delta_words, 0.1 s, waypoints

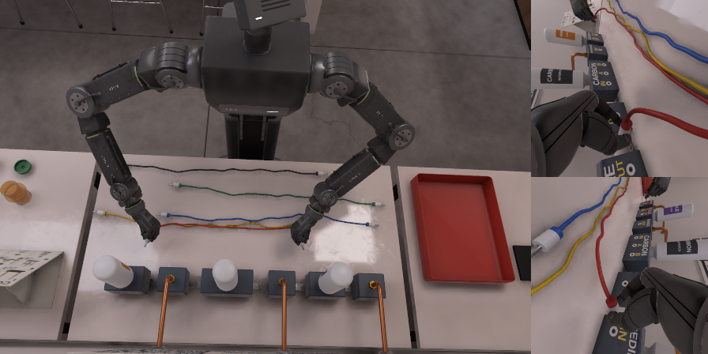R -325 1312 326, -20 78 -59, 95 0 -32, 5, tips 12 27 104, 13 51 105, 5 38 53, -8 36 47, -18 35 43. L 203 1306 319, 19 79 -59, 96 -1 29, 4, tips 13 -28 104, 13 -52 105, 6 -38 52, -9 -35 47, -18 -35 43. Base. Camera 1381, 5 92 39, 100 -6 0

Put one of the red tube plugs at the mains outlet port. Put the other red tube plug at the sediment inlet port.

R left 13 down 11 near 4 ccw 11 close 5t501509498i502492498m500500500r500500500l501499501 L left 50 down 7 near 3 cw 12 tipleft 1 close 4t501492498i501508498m500500501r501501501l500500500 B500500500
